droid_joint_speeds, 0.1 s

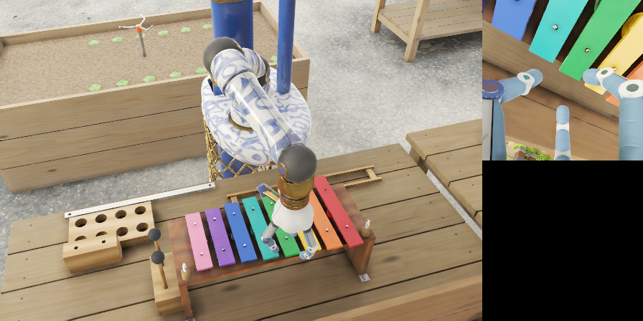R joints 35 51 50 74 -39 73 -74, 614 -71 234, 0 0 -100, 0 100 0, 57, tips 0 -36 147, 32 18 147, -31 19 146. Torso joints 540. Base. Camera 1171 -316 1040, -72 18 -67, 26 96 -3

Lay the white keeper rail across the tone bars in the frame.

[0.31, -0.24, 0.01, 0.48, 0.10, -0.22, 0.21, 0.63, 0.000, 0.027, 0.001, -0.030, -0.010, 0.000, 0.018, -0.011, 0.000, 0.000, 0.000, 0.000, 0.00]
